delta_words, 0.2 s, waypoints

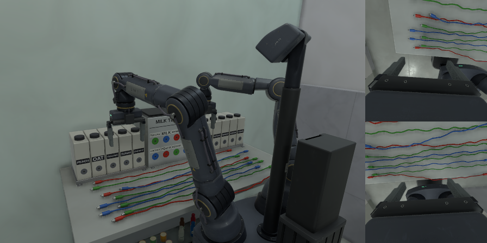R 102 328 1051, 0 100 0, 86 0 52, 110. L -204 323 847, 0 100 0, 86 0 52, 110. Base. Camera 632, 1 27 96, 100 -3 0

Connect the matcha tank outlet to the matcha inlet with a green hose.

R right 18 down 15 away 30 tipaway 1 cw 4 close 40 L left 13 down 16 away 17 tipaway 1 ccw 3 tipleft 1 close 40 B500500500
